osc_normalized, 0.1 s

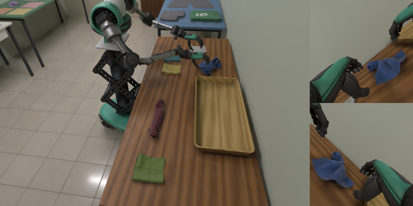R 655 -121 883, 45 12 -89, 85 24 46, 58, tips 15 11 124, 21 83 125, 4 83 125, -12 84 122, -27 85 109. L 618 95 898, 46 -7 -89, -87 14 -46, 59, tips 15 -9 124, 21 -84 125, 4 -84 125, -13 -84 122, -27 -86 109. Base. Camera 526 -1473 1680, -13 74 -66, 99 14 -3

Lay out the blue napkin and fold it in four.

[0.041, 0.002, -0.043, -0.002, 0.000, 0.051, -0.15, 0.001, 0.018, 0.000, 0.000, -0.009, 0.000, 0.000, 0.000, 0.000, 0.000, 0.000, 0.000, 0.000, 0.000, 0.000, 0.025, -0.029, -0.028, -0.002, -0.005, -0.009, -0.22, 0.000, 0.000, 0.000, 0.000, 0.000, 0.000, 0.000, 0.000, 0.000, 0.000, 0.000, 0.000, 0.000, 0.000, 0.000, 0.000, 0.000, 0.000]
